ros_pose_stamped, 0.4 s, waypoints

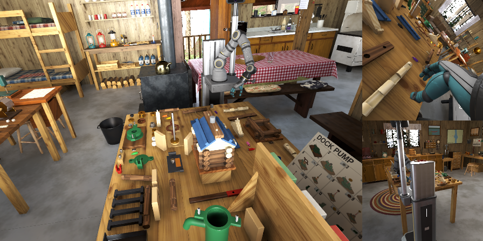R 393 43 918, -1 1 -100, 3 -100 -1, 42, tips 13 12 105, 18 66 105, 3 67 105. Base. Camera 1795 -532 1545, -87 8 -49, 12 99 -6
pose: {position: {x: 0.3931, y: 0.0427, z: 0.9175}, orientation: {x: -1.000, y: -0.015, z: 0.006, w: 0.005}}
gripper: {position: 0.0422}
thumb: {thumb_x: 0.0126, thumb_y: 0.0118, thumb_z: 0.1047}
index: {index_x: 0.0178, index_y: 0.0663, index_z: 0.1052}
middle: {middle_x: 0.0034, middle_y: 0.0667, middle_z: 0.1055}
base: {forward: 0.0000, left: 0.0000, turn_left: 0.000}

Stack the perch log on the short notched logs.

pose: {position: {x: 0.3860, y: -0.0868, z: 0.9007}, orientation: {x: -0.955, y: 0.295, z: 0.006, w: 0.002}}
gripper: {position: 0.0428}
thumb: {thumb_x: 0.0127, thumb_y: 0.0114, thumb_z: 0.1046}
index: {index_x: 0.0178, index_y: 0.0665, index_z: 0.1052}
middle: {middle_x: 0.0035, middle_y: 0.0674, middle_z: 0.1052}
